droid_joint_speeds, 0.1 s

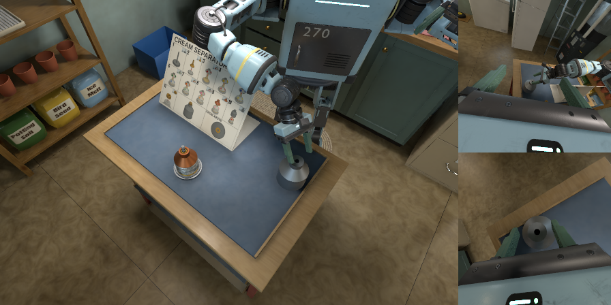R joints 103 31 -106 97 -106 44 31, 544 -60 173, 41 39 -82, 69 -73 0, 66. L joints 82 54 -26 125 -93 74 30, 421 184 521, 64 -66 -39, -67 -73 13, 110. Torso joints 513. Base. Camera 1064 -186 903, -55 -11 -83, -19 98 0

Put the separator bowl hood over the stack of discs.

[-0.06, -0.01, -0.02, -0.02, -0.07, -0.04, 0.02, 0.40, 0.01, -0.01, -0.01, 0.00, -0.01, 0.00, 0.01, 0.00, 0.000, 0.000, 0.000, 0.00]
